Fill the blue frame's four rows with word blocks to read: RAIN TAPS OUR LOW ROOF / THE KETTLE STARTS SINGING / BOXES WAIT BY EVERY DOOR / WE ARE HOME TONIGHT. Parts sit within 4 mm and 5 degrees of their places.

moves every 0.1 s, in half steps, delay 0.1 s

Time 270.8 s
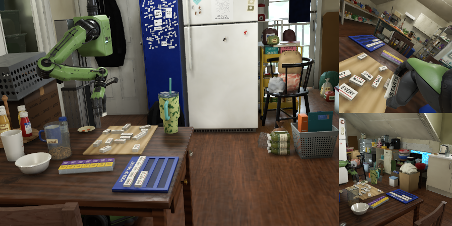C516 R401629705503599484487485402067t514506624i524588625m506588625r490542556e332568719

B501500500
B510500499
B525500498
B539500495
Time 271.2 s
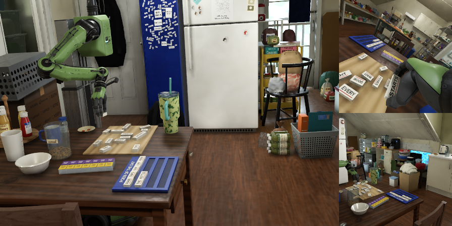C516 R404629704503599484488485402067t514506624i524588625m506588625r490542556e337567718

B545500494
B542500494
B529500495
hold
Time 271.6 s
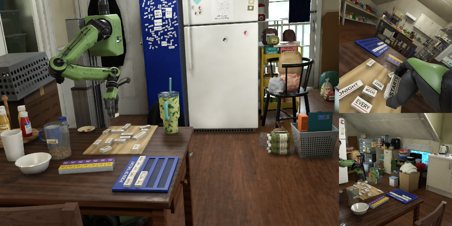C516 R420629698502599484487485402067t514506624i524588625m506588625r490542556e351568714

hold
hold
hold
hold
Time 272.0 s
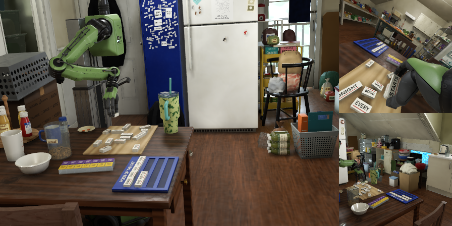C516 R417629699503599484486485402067t514506624i524588625m506588625r490542556e350568714

hold
hold
hold
hold
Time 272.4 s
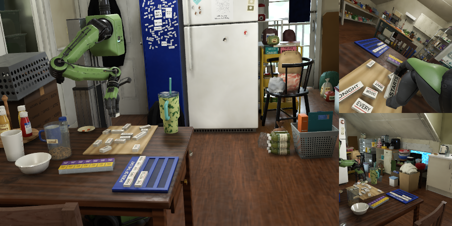C516 R419629699503599484486485402067t514506624i524588625m506588625r490542556e351567714

hold
R495504504501510498500
R487510508501520496500
R482518512503530492500
